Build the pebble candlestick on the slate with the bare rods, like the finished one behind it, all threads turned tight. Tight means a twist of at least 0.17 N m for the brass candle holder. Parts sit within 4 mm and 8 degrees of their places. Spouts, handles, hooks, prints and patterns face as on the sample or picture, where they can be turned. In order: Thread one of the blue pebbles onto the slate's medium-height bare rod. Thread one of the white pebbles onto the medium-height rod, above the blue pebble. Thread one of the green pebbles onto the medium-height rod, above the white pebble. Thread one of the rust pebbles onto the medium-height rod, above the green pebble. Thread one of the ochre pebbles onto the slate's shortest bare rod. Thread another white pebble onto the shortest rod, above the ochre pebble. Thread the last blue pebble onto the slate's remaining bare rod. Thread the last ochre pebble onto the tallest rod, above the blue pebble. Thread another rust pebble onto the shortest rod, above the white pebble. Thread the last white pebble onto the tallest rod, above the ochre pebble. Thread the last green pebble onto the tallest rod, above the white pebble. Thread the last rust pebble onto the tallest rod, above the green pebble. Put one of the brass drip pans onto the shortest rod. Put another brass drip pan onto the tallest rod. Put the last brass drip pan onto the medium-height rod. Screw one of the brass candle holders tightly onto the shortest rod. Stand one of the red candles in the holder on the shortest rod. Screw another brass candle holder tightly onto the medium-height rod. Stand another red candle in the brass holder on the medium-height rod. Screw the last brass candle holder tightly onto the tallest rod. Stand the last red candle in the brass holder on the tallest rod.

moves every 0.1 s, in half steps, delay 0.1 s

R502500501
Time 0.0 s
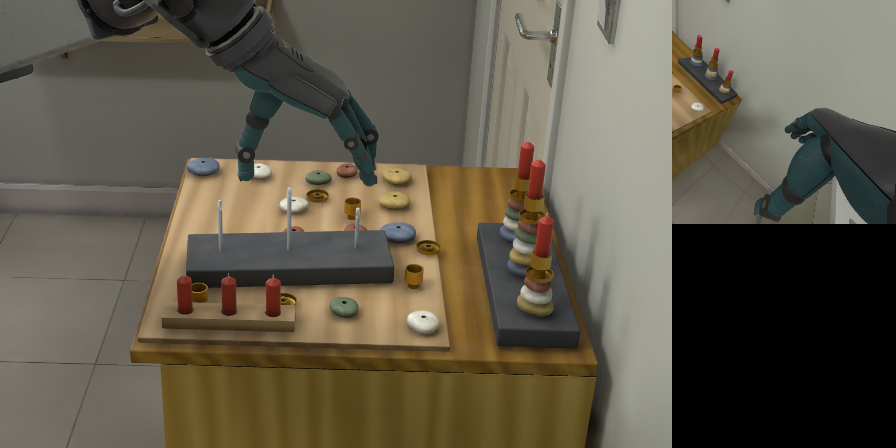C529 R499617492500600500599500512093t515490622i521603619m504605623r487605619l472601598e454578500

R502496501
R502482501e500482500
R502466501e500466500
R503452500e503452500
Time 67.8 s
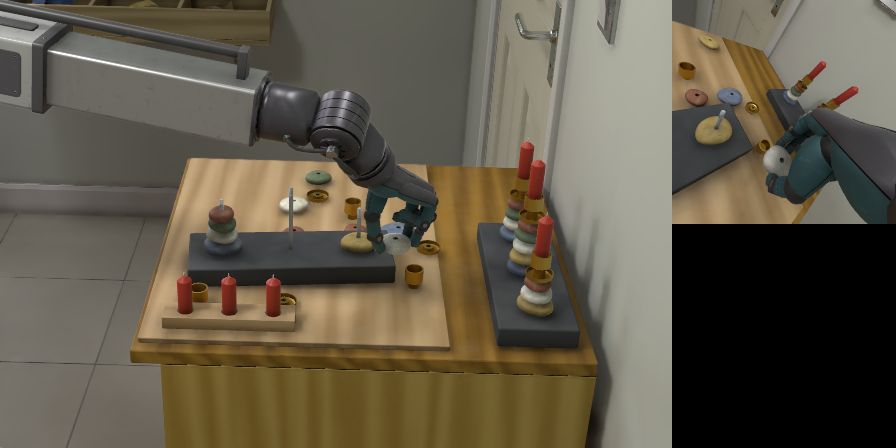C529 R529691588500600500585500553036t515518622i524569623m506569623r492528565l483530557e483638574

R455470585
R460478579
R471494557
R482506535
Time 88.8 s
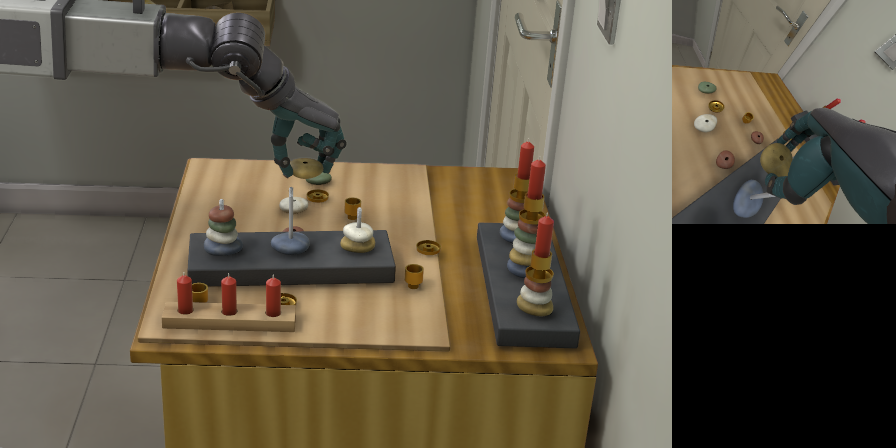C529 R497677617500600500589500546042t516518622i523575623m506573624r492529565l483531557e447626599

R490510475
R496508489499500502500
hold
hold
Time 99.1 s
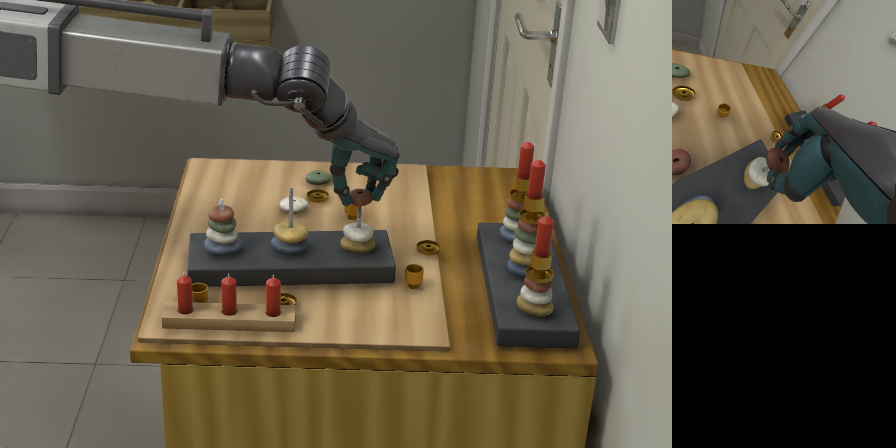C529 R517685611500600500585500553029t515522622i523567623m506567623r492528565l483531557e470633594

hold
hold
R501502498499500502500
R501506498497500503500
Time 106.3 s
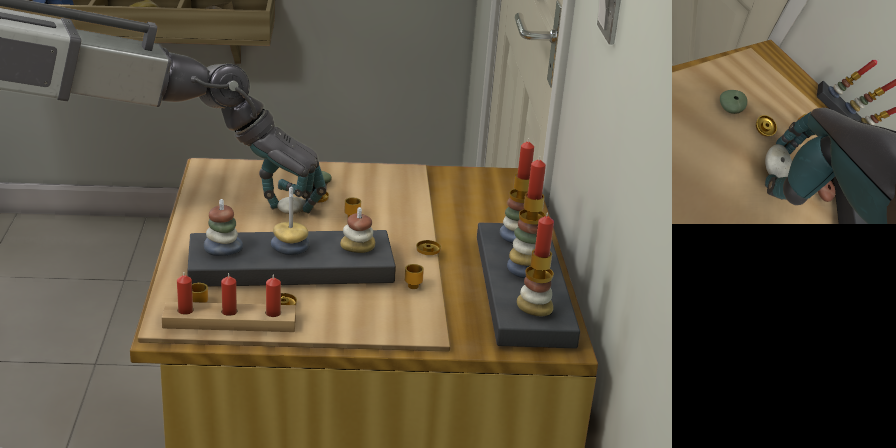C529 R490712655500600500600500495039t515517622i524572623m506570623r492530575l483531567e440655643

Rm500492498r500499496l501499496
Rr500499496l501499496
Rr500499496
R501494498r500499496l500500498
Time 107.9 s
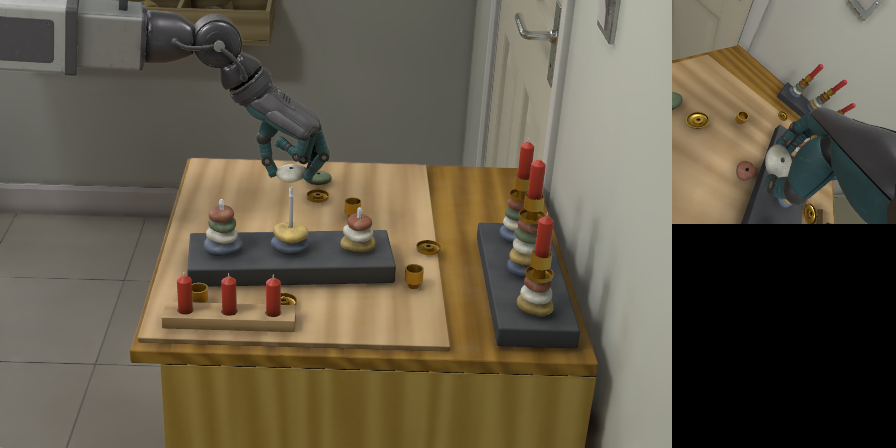C529 R491684627500600500600500495039t515517622i524572623m506570623r492529564l483531556e439630618

R505460422
R503484439
R502512467
R502522491
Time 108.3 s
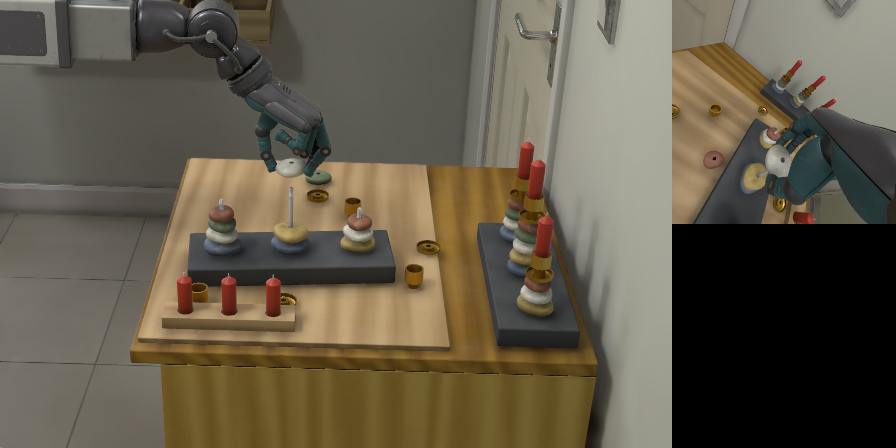C529 R492674610499600500600501495039t515517622i524572623m506570623r492529564l483531556e439623606

R501514498
R501504498
hold
hold
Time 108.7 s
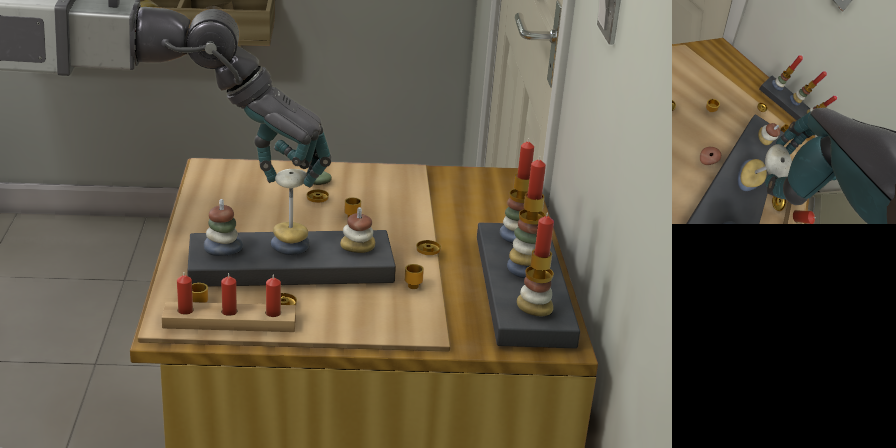C529 R492677609499600499600501495039t515517622i524572623m506570623r492529564l483531556e439626605

R503502500499500502500
R503506500499500504500
R501508498
R501506498
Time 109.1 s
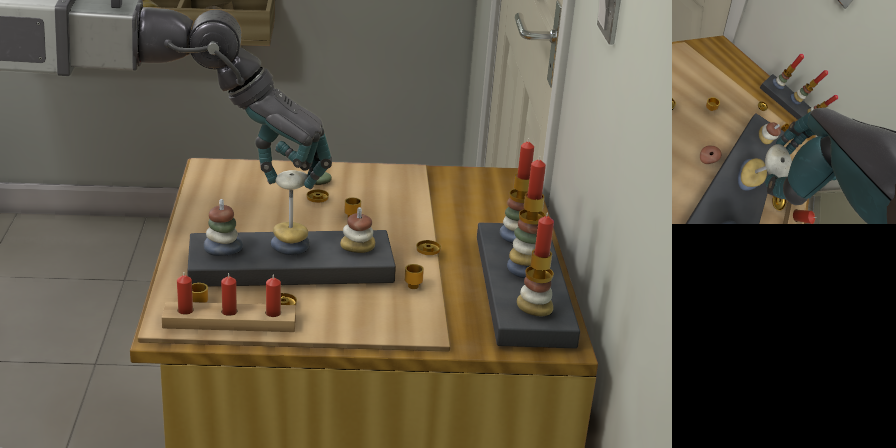C529 R492678609497600499600502495039t515517622i524572623m506570623r492529564l483531556e440626605

R501506498
R500506500
R500506500
R501506498
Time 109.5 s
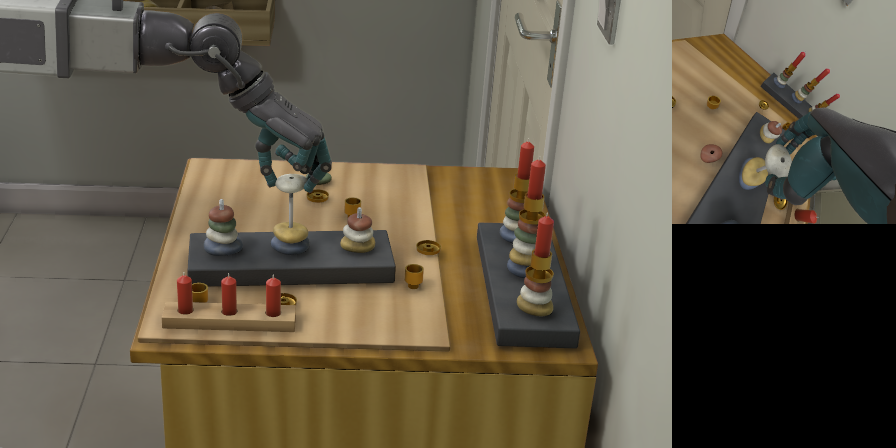C529 R492679609497600499600503495039t515517622i524572623m506570623r492529564l483531556e440627605

hold
hold
hold
R502520501
R502542501
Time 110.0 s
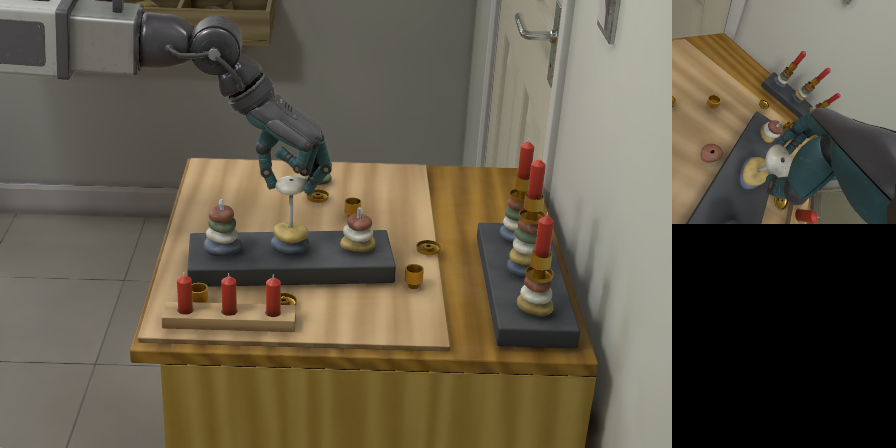C529 R492679609497600499600503495039t515517622i524572623m506570623r492529564l483531556e440628605

R501556498
R501558498
R501548498
R500532500
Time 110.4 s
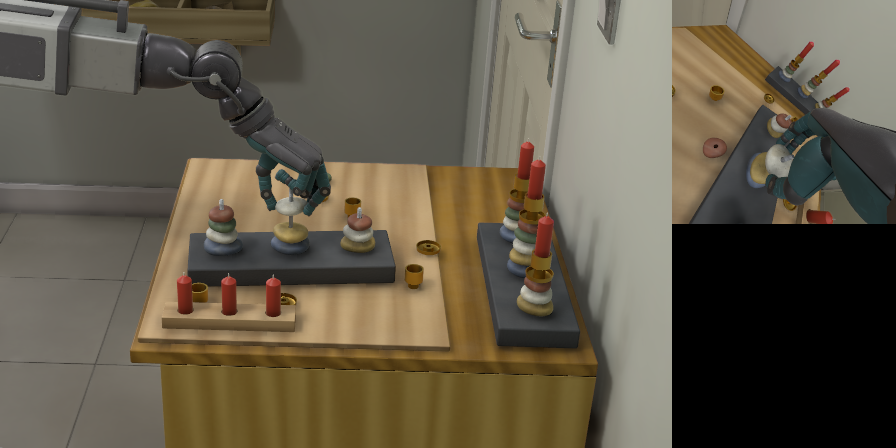C529 R492690609497600499600503495038t515517622i524571623m506569623r492529564l483531556e440636605

R500516500
hold
hold
hold
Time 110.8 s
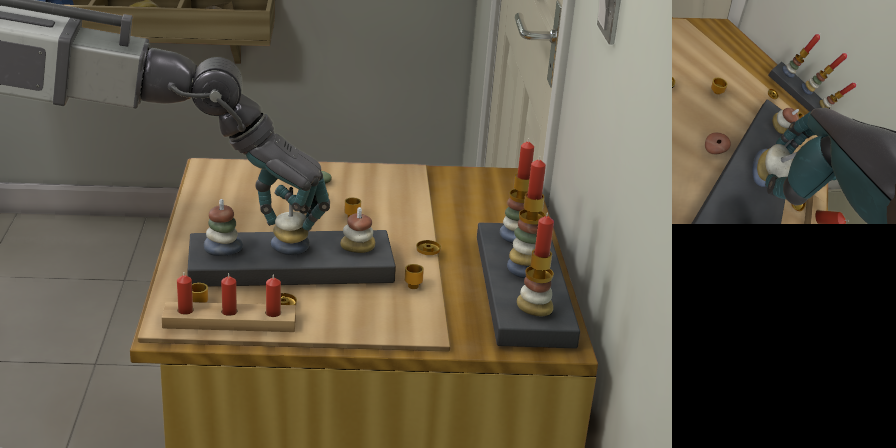C529 R492694609497600499600503495038t515517622i524571623m506569623r492529564l483531556e440640605

R503498500t501509498i499495499m500497499r500500499
Rt501500500i500501500m500499500r500500501
R501496498t500499500m500501500r499500500
R501494498i500501500r500500499
R501480498500498500500t500500499i500501500m500501500r500500499
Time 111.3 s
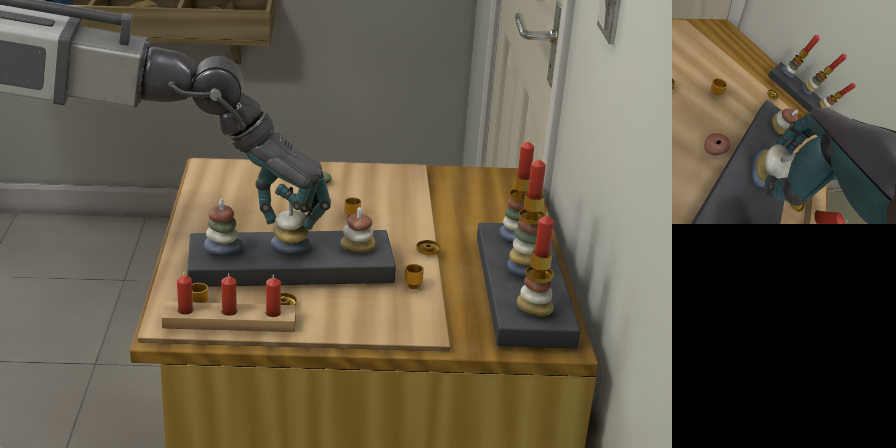C529 R492694609497600499600503495041t515515622i524573623m506570623r492529565l483531556e441639605

R502468504500492500500t500499500i500501500m500501500
R503460527500486500500t500496500i500506500m500506500r500500503l500500502
R508462555500480500500t500495500i500508500m500511500r499501507l499500505
R511484581500472500500t500498500i500507500r499501505l499500510
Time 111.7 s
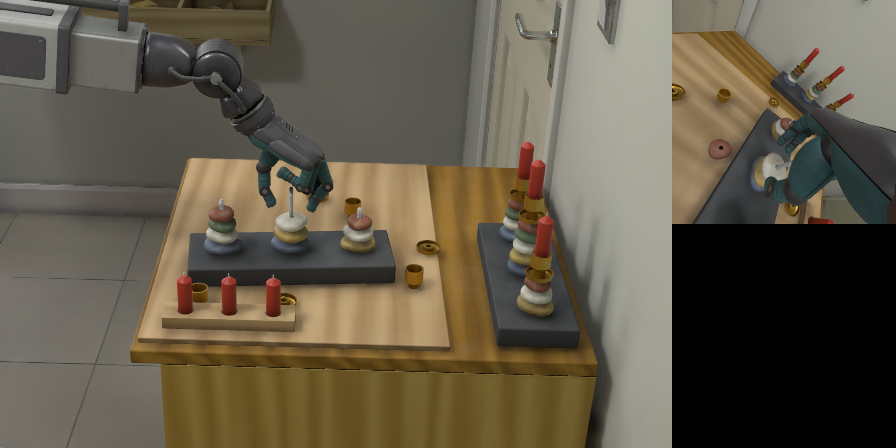C529 R492688611498600499600502501045t515514622i524575623m506573623r493529565l483531557e441635606

R512508598502466501500t500501500r499502508l499501507
R514522603503464500500r500501503
R514528600503464500500r500501503l500501502
R512530596503462500500r500501504l500501505
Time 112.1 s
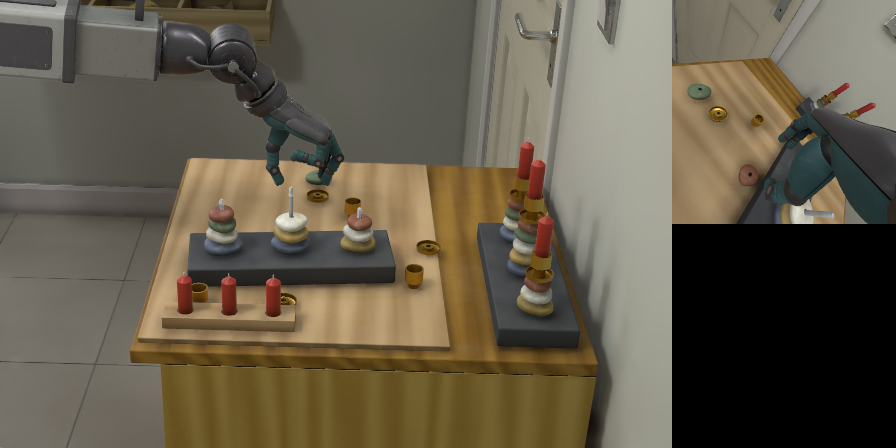C529 R494687630498600498597503523054t515512622i524582623m506582623r492531574l482532565e444634617

R512528596504462498500
R512528598504462498500l500500504
R514530600503462500500l500500501
R512530601503464500500l500500501
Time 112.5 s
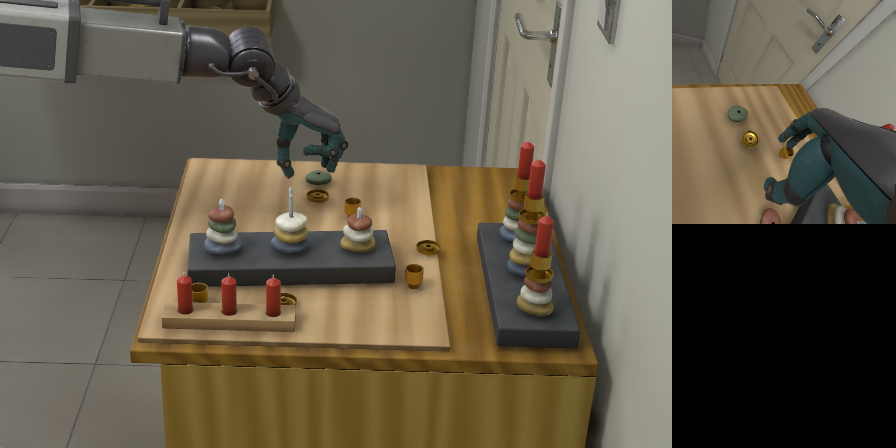C529 R497694653499600499586502551054t515513622i524582623m506582623r492532578l482532570e450639628

R514532600503466500500
R512532596503472500500
R511532584503478500500
R508528560503484500500
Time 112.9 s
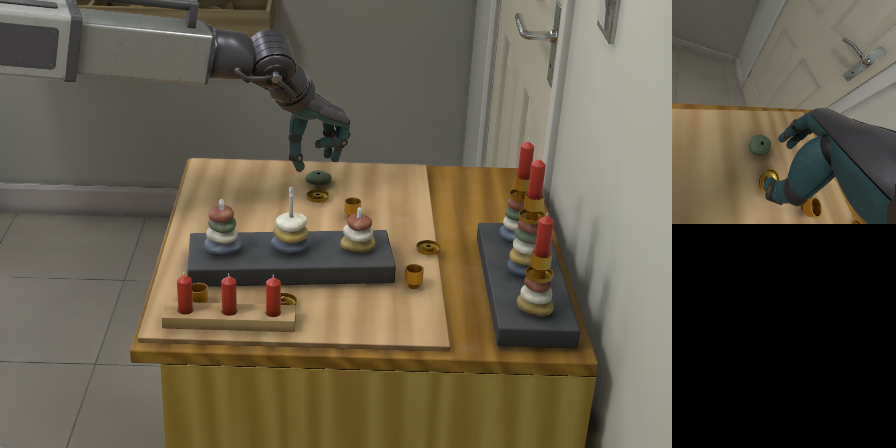C529 R499700674499600499573501569054t515513622i524582623m506582623r492532578l482532570e458645642

R505524537503490500500
R501516517
R502506504
hold
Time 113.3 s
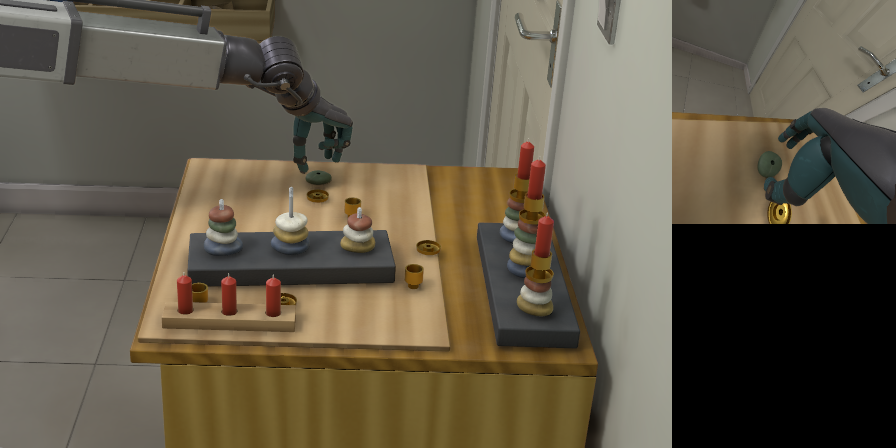C529 R500705681499600500568500573054t515513622i524582623m506582623r492532578l482532570e461650649

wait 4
R500498497
hold
hold
hold
R503512497
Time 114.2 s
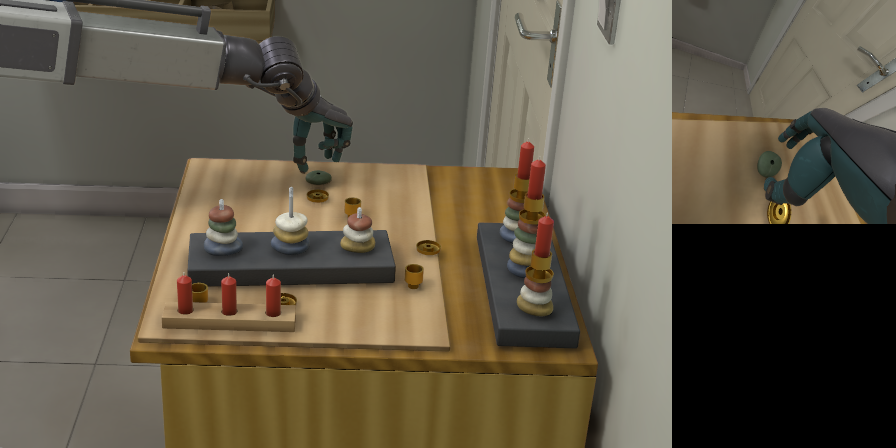C529 R500704681500600500568500573054t515513622i524582623m506582623r492532578l482532570e461650649

R503526497
R501530498
R500528500
R501520498
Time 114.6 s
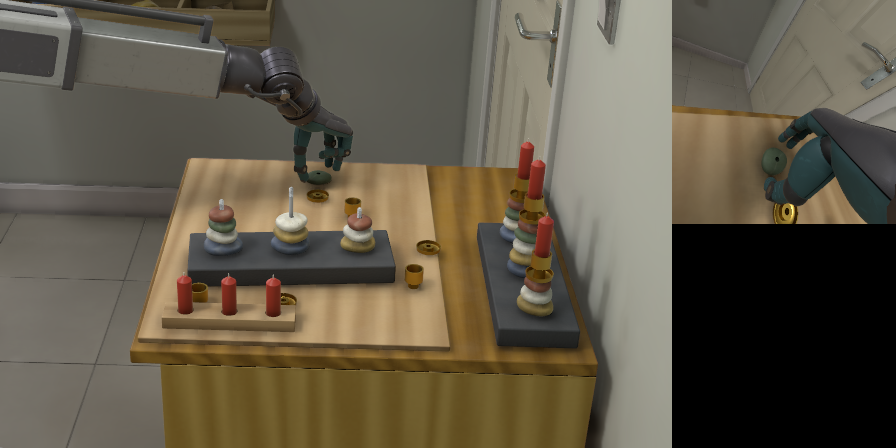C529 R500708681500600500568500573054t515513622i524582623m506582623r492532578l482532570e461653649

R501514498
R500508497
hold
Rm501501500
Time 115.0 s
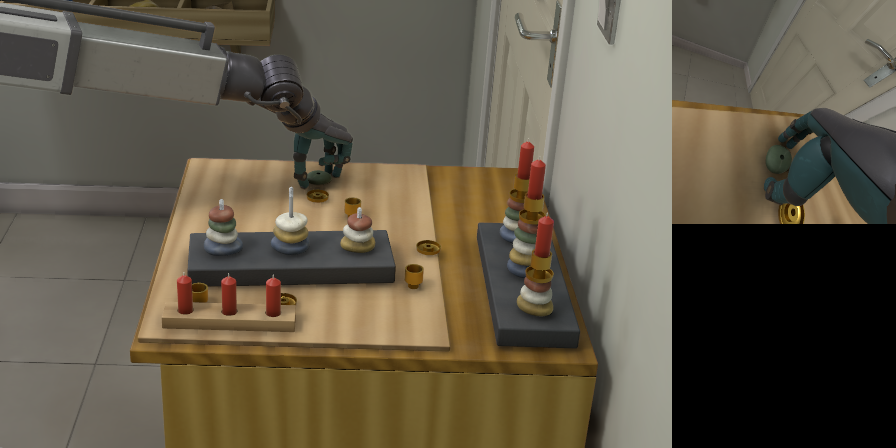C529 R500712681500600500568500573054t515513622i524582623m506582623r492532578l482532570e461656649

Rm501500500
Rt500501500i500497500m501498500
Rt500504500i500494500m500495500
hold
Ri500495500m500495500
Rt500502500i500495500m500495500
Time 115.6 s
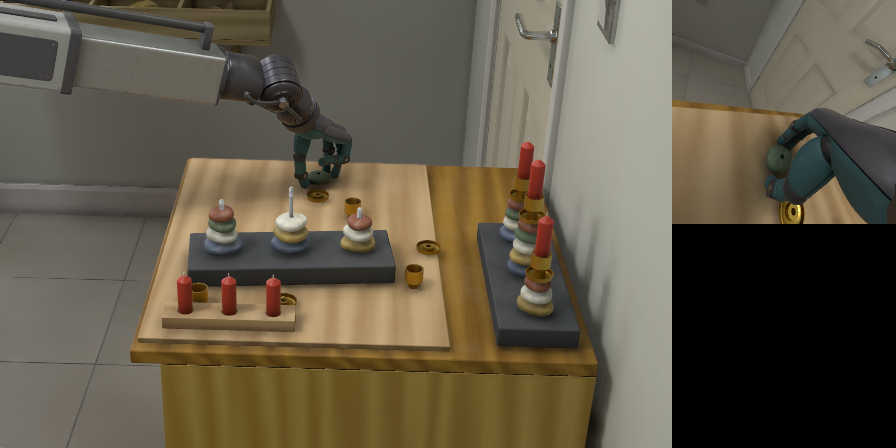C529 R500712681500600500568500573047t515516622i524576623m506579623r492532578l482532570e461656649

Rt500502500m500495500
Rt500502500i500496500m500495500
R501502498t500503500i500496500m500495500
Rt500504500i500496500m500495500
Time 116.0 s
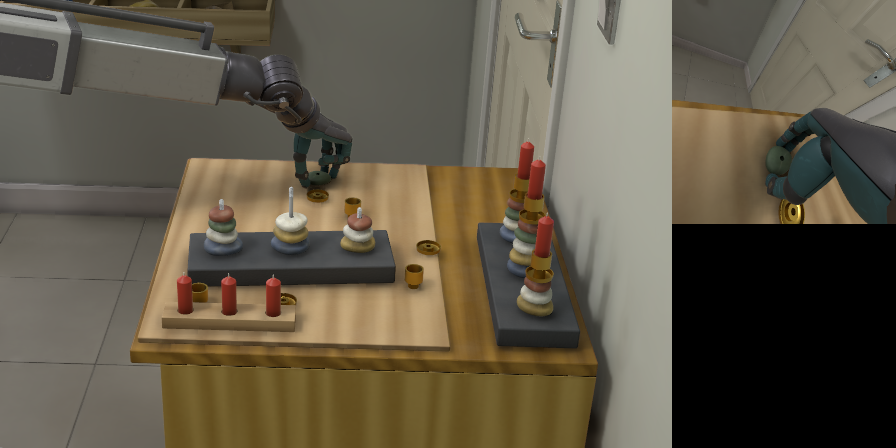C529 R500712681500600500568500573041t515517622i524572623m506575623r492532578l482532570e461656649

Rt500501500i499500500m500495500
Rt500499500m500495500
Rt500505499i499497499m500498499
Rt501512498i500494499m500496498r500499497l501500498
